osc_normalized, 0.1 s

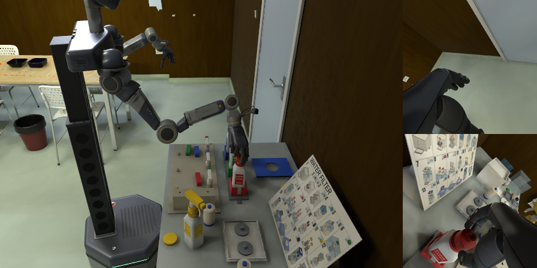R 555 -435 199, 0 0 -100, -4 -100 0, 41, tips 14 19 124, 24 75 126, 6 75 125, -10 41 61, -22 40 56. L 412 500 313, 0 0 -100, -79 -62 0, 96, tips 15 12 123, 21 -106 124, 4 -106 125, -13 -107 122, -28 -104 102. Base. Camera 104 -1419 986, 23 82 -53, 96 -27 0

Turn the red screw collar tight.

[0.001, 0.000, -0.025, 0.000, 0.000, 0.000, 0.14, 0.000, 0.000, 0.000, 0.000, 0.000, 0.000, 0.000, 0.000, 0.000, 0.000, 0.000, 0.000, -0.001, 0.000, 0.010, 0.000, 0.000, 0.000, 0.000, 0.000, 0.000, -1.00, 0.000, 0.000, 0.000, 0.000, 0.000, 0.000, 0.000, 0.000, 0.000, 0.000, 0.000, 0.000, 0.000, 0.000, 0.000, 0.000, 0.000, 0.000]
